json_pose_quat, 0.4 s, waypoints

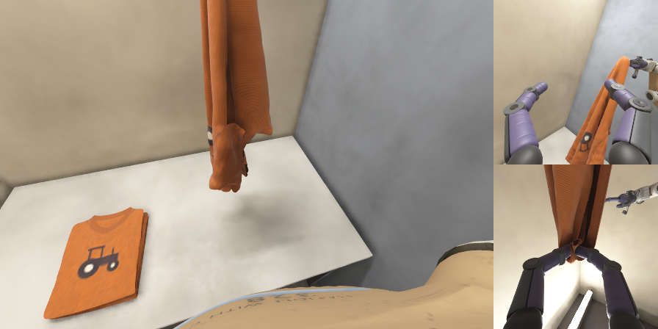R 460 -122 1696, 50 84 -21, -86 51 1, 1, tips 0 -12 144, 0 5 143. L 484 259 1549, 58 -76 31, -81 -47 35, 90, tips 0 53 146, 0 -53 147. Base. Head -18 49. Camera 90 -22 1589, 63 -20 -75, -30 -95 0
{"right": {"position": [0.460, -0.122, 1.696], "rotation": [0.543, -0.384, 0.678, 0.313], "gripper": 0.001, "thumb": [0.000, -0.012, 0.144], "index": [0.000, 0.005, 0.143]}, "left": {"position": [0.484, 0.259, 1.549], "rotation": [0.490, 0.565, -0.157, 0.645], "gripper": 0.090, "thumb": [0.000, 0.053, 0.146], "index": [0.000, -0.053, 0.147]}, "base": [0.000, 0.000, 0.000], "head": [-0.307, 0.850]}

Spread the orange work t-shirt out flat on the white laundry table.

{"right": {"rotation": [0.543, -0.384, 0.678, 0.314], "gripper": 0.000, "thumb": [0.000, 0.018, 0.126], "index": [0.000, -0.033, 0.113]}, "left": {"position": [0.468, 0.156, 1.607], "rotation": [0.491, 0.579, -0.251, 0.601], "thumb": [0.000, 0.054, 0.146], "index": [0.000, -0.053, 0.146]}}
